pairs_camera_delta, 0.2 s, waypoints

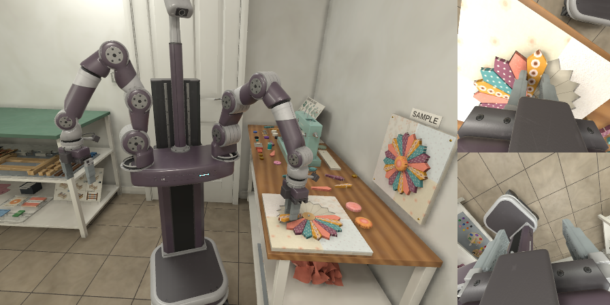R -560 94 901, -3 93 38, -96 -14 25, 94. L 225 220 864, -3 92 38, -28 -38 88, 24. Base. Camera 576, 3 -92 -38

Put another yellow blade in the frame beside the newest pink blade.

R: position x=+0 y=+0 z=+0 rotation rx=-0.1 ry=+0.0 rz=+0.0 | L: position x=+1 y=+6 z=+2 grip=-6 | base forward=+0 left=+0 turn_left=+0.0
